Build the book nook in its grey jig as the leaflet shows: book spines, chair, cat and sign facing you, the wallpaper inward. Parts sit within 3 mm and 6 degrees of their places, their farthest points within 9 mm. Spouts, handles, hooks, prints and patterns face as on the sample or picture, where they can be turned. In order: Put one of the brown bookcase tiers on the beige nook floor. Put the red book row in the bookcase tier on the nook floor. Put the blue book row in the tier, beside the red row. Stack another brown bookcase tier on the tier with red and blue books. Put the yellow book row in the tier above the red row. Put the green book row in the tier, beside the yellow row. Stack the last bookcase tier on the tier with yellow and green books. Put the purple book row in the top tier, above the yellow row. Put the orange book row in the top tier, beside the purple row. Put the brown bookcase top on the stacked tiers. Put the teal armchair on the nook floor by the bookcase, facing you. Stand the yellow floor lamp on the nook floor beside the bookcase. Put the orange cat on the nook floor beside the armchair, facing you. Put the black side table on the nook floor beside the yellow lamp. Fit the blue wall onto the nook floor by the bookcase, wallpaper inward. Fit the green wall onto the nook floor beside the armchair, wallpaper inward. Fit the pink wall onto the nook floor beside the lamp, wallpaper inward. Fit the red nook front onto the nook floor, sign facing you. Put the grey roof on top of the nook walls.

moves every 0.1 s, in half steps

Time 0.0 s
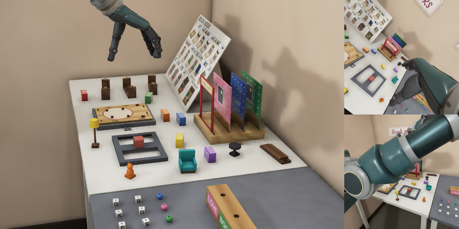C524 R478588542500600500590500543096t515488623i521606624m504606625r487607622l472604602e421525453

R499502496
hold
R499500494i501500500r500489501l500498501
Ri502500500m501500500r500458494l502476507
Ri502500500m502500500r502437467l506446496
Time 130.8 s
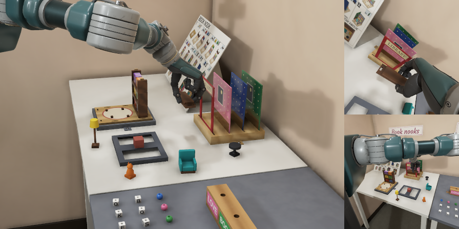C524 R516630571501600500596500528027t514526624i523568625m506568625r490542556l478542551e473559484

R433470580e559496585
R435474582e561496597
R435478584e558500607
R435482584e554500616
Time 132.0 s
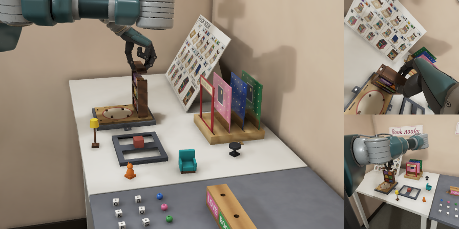C524 R477621621500600500596500528027t514526624i523568625m506568625r490542556l478542551e492560538

hold
hold
hold
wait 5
R501500494
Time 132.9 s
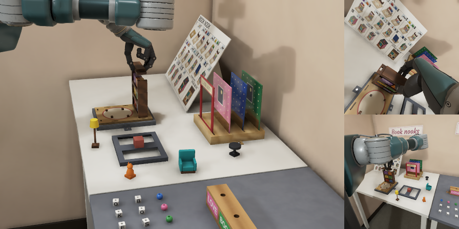C524 R477621622500600500596500529027t514526624i523568625m506568625r490542556l478542551e492560539

hold
hold
hold
Rt502516496i499492498m500490497r499501500
hold
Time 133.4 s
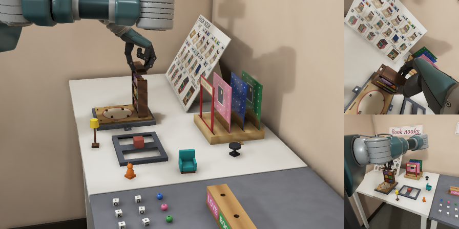C524 R477621621500600500596500529027t515526624i523568625m506568625r490543556l478542551e492560538

hold
hold
hold
R502504490500502498500
R502506482
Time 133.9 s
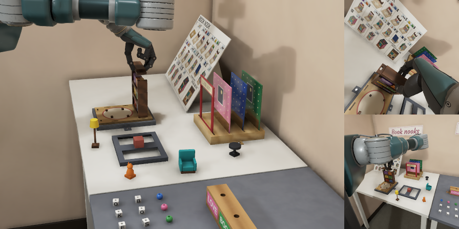C524 R478621621500600500596500528027t515526624i523568625m507567625r490543556l478542551e492560538

R503508478502502498500
R502508480502504498500
R501510486
R501510494
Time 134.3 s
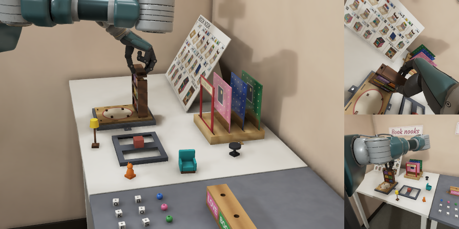C524 R478623618501600501597499526027t515526624i523568625m507567625r490543556l478542551e492561535

R500510498
R498510498
R499512496
R501514496
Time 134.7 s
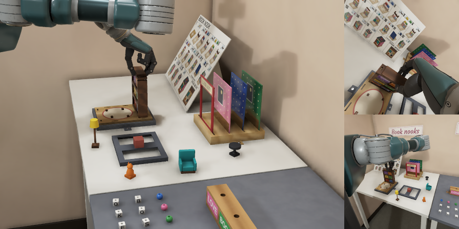C524 R478625618501600501597499526027t515526624i523568625m507567625r490543556l478542551e492563535

R501510496
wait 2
Rt500513497i500494498m499493497
R499502496t500504499i500498499m500498499
Rt500499500i500501500m500501500
Rt500499500i500501500m500501500
Rt500498500i500502500m500502500
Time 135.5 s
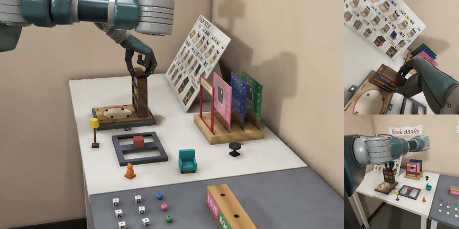C524 R478626618501600501597499526031t515523624i524569625m506569625r490543556l478542551e492563535

Rt500498500i500503500m500502500
R501500496t500495500i500506500m500506500r500499501l500499501
Rt500494500m500507500r500500503
Rt500496500i500504500m500505500r500499504l500499504
Rr500499507
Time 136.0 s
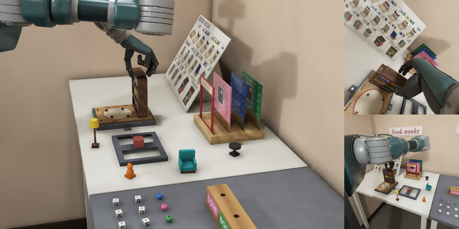C524 R478626618501600501597499526043t515518624i524575625m506576625r490542559l478540552e492563535

Rr500498506l501499506
R499500496l501500503
R499488496r500500502l500500503e499490522
R501476496r500500502l500500502e502480517
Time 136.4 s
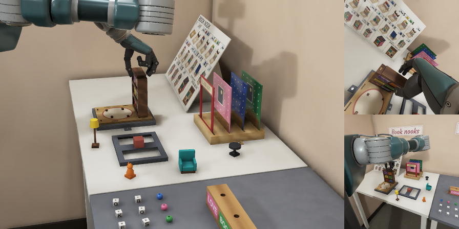C524 R478624618501600501597499526044t515517624i524576625m506576625r490540565l478540557e492562535

R500462498
R499456496
R499460496
R499476496l501499501
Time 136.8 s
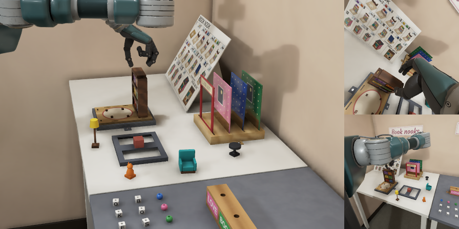C524 R478617618501600501597498526044t515517624i524576625m506576625r490540566l478540559e492557534

R500490498
R500498498
hold
hold
B499502497
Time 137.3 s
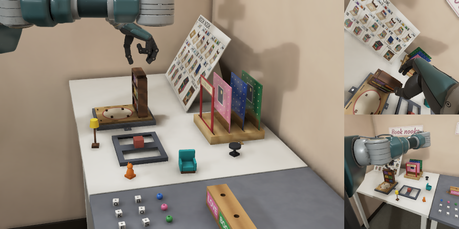C524 R478614618501600501597499526044t515517624i524576625m506576625r490540566l479539560e492557534

B497508488
B494517474
B491527460
B489536449
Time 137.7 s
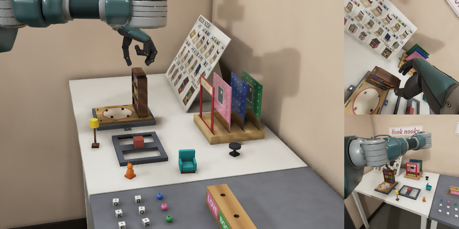C524 R476615613501600501598499520044t515517624i524576625m506576625r490540566l479539560e484557530

B488544438
B488549430
B486551427
B485551426
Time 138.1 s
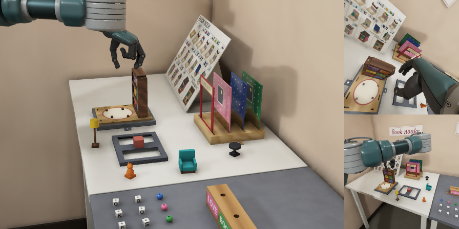C524 R467614603502600500600498499044t515517624i524576625m506576625r490540566l479539560e459557519

B485550426
B486549428
B486545433
R507504514 B487540441
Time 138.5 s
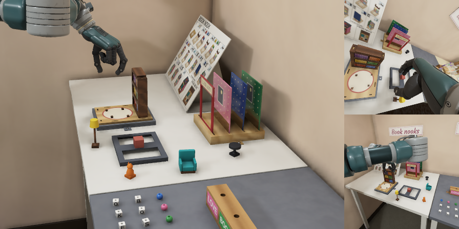C524 R456614591502600501598498480044t515517624i524576625m506576625r490540566l479539560e430557514

B490534451
B493526461
B495517474
B497508487
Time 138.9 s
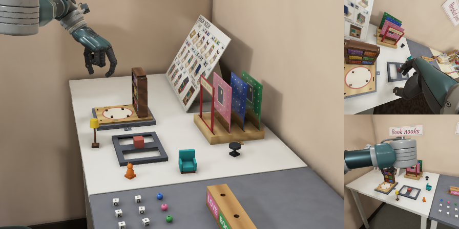C524 R449615587501600500594499466044t515517624i524576625m506576625r490540566l479539560e414557513

hold
hold
hold
hold
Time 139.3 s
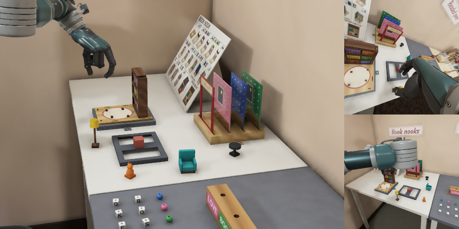C524 R449615586501600500594499465044t515517624i524576625m506576625r490540566l479539560e413557513

hold
hold
hold
hold
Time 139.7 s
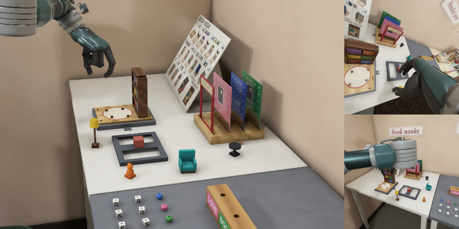C524 R449615587501600500594499465044t515517624i524576625m506576625r490540566l479539560e413557514

R502488498t500496500i500504500m500504500
R510482492t500491500i500509500m500509500
R527494477
R545514461
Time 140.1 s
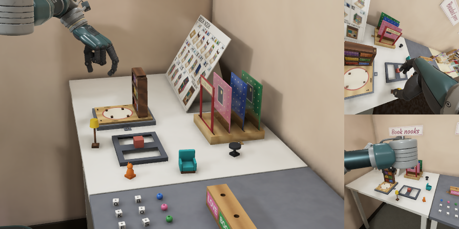C524 R451612585501600500594499465055t515512624i524582625m507582625r490540566l479539560e412556512

R563530446
R572536440
R577538437e480508477
R578538435
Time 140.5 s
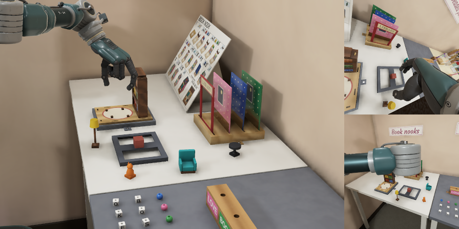C524 R467620571501600500594499465061t515509624i524585625m507585625r490540566l479539560e407559506

R580536436500498498500
R578538435500494498500
R578538435500484498500
R578538435500476500500
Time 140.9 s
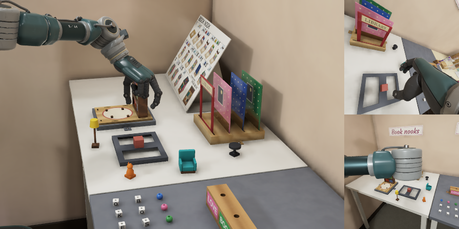C524 R485629557501600500596500471061t515509624i524585625m507585625r490540566l479539560e405562504

R576538435500472500500e505510505
R575538437498470498500e512510513
R577536437498470498500
R577538437500472498500
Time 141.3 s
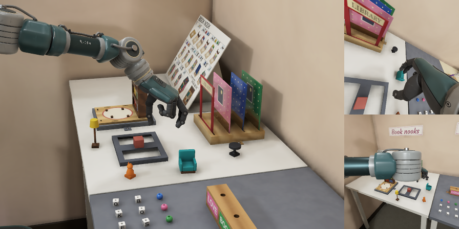C524 R500636544500600500599500489061t515509624i524585625m507585625r490540566l479539560e407564506

R572536440500474498500
R563532448500476498500
R542526466498484498500
R522520482498490498500
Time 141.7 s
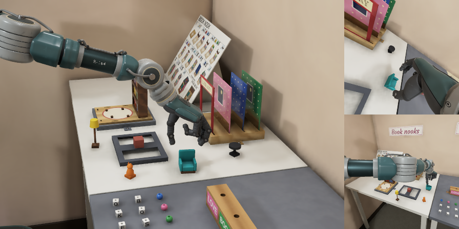C524 R515644531499600500600501508061t515509624i524585625m507585625r490540566l479539560e413572515

R507510495
hold
hold
hold
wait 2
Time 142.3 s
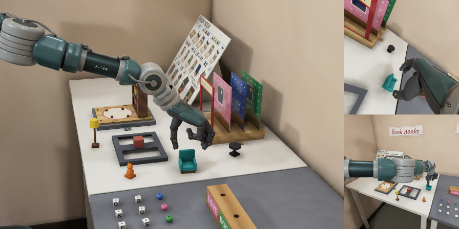C524 R517647530500600500599500511061t515509624i524585625m507585625r490540566l479539560e414574517

hold
R496494507
R496494509
hold
R495496503
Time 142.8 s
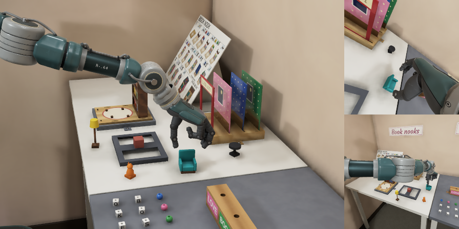C524 R517646531500600500599500511061t515509624i524585625m507585625r490540566l479539560e414574517

hold
hold
R493514505
R489532506
R489548506
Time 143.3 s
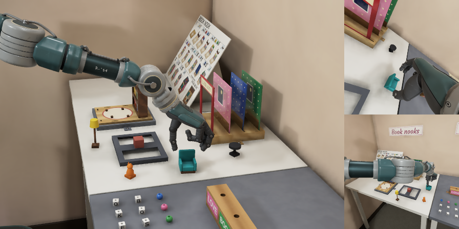C524 R516650531500600500599500511061t515509624i524585625m507585625r490540566l479539560e414575517

R493552503
R495544503
R495530503
R496512501
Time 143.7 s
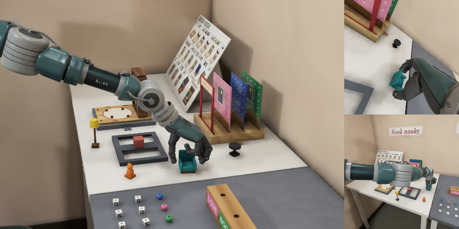C524 R516659531500600500599500511061t515509624i524585625m507585625r490540566l479539560e414581521

R495502503500500500500
hold
Rt500504500i500497500m500497500
Rt500506500i500494500m500495500
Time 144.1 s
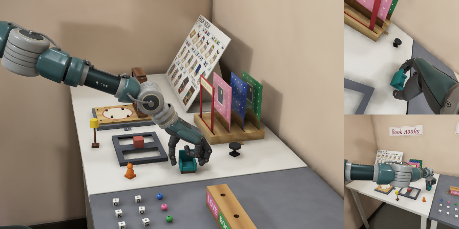C524 R516660531500600500599500511058t515510624i524583625m507584625r490540566l479539560e415582522

Rm500495500
Rt500505500i500495500m500495500
Rt500504500i500495500m500495500
Rt500504500i500495500m500495500
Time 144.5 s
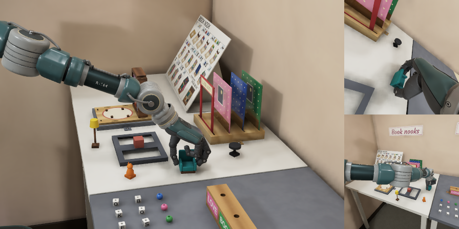C524 R516660531500600500599500511046t515516624i524576625m506577625r490540566l479539560e415582522

Rt500504500i500496500m500495500
Rt500499500i500501500m500495500
Rt501504499i500499500m500498499
Rt501515497i499494499m500495498r500500497l500501498
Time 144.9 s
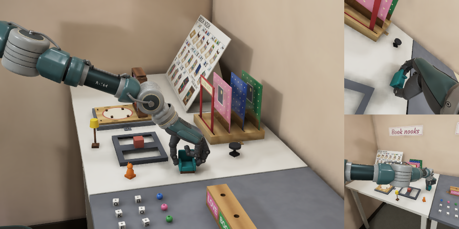C524 R516660531500600500599500511044t515516624i524575625m506575625r490540566l479539560e415582522

Rt502525495i499489498m499491497l501500497
Rt502526494i499488498m499488497r500500497l501500497
Ri499487497m499487496r500500497l501500497
Ri499486497r500500497
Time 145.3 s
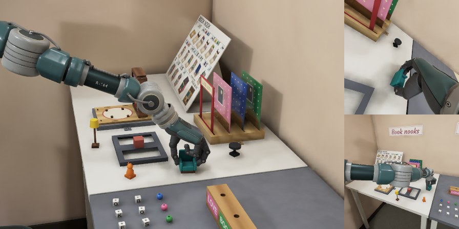C524 R516660531500600500599500511041t515519624i524575625m506574625r490540563l479539556e415582522

Rr500500497l500500498
Rt501525494i499487498r500500497l500500498
hold
R495494503r500501497l500501498
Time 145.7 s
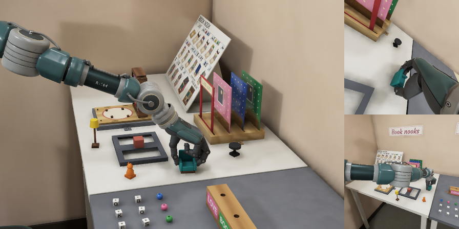C524 R516660531500600500599500511041t515519624i524574625m506574625r490540559l479539554e415582522

R492482508500502500500
R488470516500506500500e496470481
R474468533500514500500r500501499l500501499e494460472
R458474550502522500500e490464469
